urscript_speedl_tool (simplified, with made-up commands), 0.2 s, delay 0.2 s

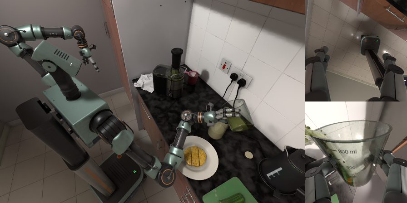R 379 576 421, 89 -36 -29, -43 -88 -21, 92, tips 0 -56 146, 12 54 147, -12 54 147. L -460 573 898, 0 100 0, 75 0 -66, 126, tips 0 75 145, 12 -74 147, -12 -74 147. Camera 1770, -3 73 68, 100 4 0

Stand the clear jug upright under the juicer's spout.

right: speedl(in_tool([0.004, 0.004, 0.001, -0.02, 0.02, -0.04]), a=5)
right: rq_move(97)
right: set_thumb([0.000, 0.000, 0.000])
right: set_index([0.000, 0.000, 0.000])
right: set_middle([0.000, 0.000, 0.000])
left: speedl(in_tool([0.000, 0.000, 0.000, 0.00, 0.00, 0.00]), a=5)
left: rq_move(0)
left: set_thumb([0.000, 0.000, 0.000])
left: set_index([0.000, 0.000, 0.000])
left: set_middle([0.000, 0.000, 0.000])
